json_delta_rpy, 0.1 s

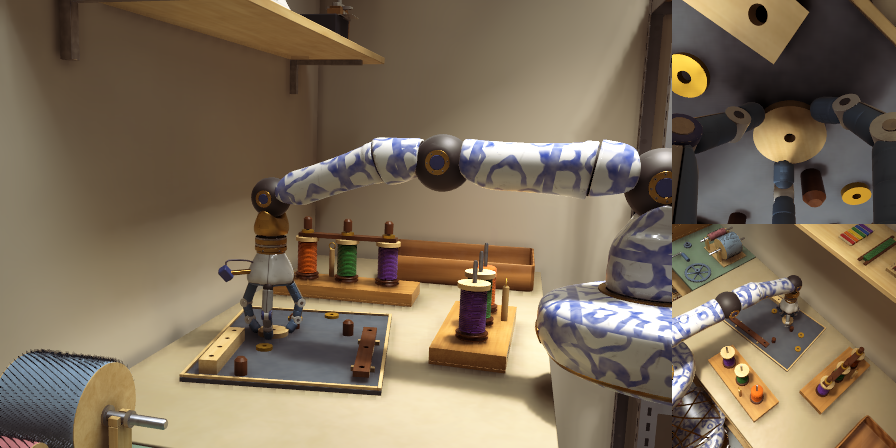R 712 -53 803, 0 0 -100, 25 -97 0, 49, tips 0 -25 145, 28 15 146, -35 20 146. Base. Camera 258 1121 1189, 27 -95 -14, -96 -27 2

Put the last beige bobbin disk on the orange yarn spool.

{"arm": {"position": {"x": -5.4, "y": -3.3, "z": 12.6}, "grip": 0.24, "index": {"index_x": 0.7, "index_y": 1.3, "index_z": 0.2}}}
